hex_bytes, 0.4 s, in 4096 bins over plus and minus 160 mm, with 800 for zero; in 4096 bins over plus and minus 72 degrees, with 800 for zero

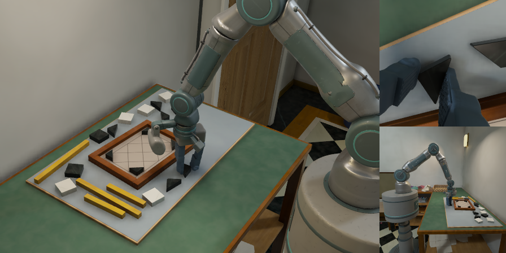R 37 943 1150, 0 100 0, -95 0 -32, 28. Base. Camera 972, 4 56 83, 100 -6 0

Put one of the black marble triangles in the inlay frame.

6BE9545DE7FF7FD911C07800800800
